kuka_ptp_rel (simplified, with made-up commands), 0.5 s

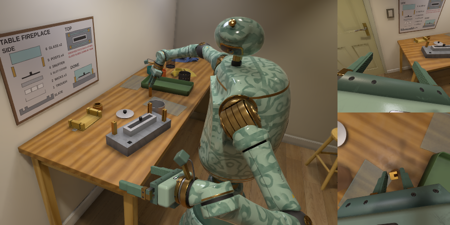R joints 101 76 -117 62 -79 64 -65, 491 -612 91, 34 14 -93, 39 -92 0, 34. L joints -34 38 73 130 -88 74 -74, 327 450 302, 87 -42 -26, -49 -82 -29, 110. Torso joints 341. Base. Camera 231 901 761, 7 -86 -50, -99 -11 6

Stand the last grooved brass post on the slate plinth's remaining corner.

R: PTP_REL {A1 2.46, A2 0.93, A3 0.17, A4 1.40, A5 -2.88, A6 2.13, A7 1.51}
R: GRIP(9.4)
L: PTP_REL {A1 -0.02, A2 -0.07, A3 0.06, A4 -0.07, A5 0.08, A6 0.08, A7 -0.15}
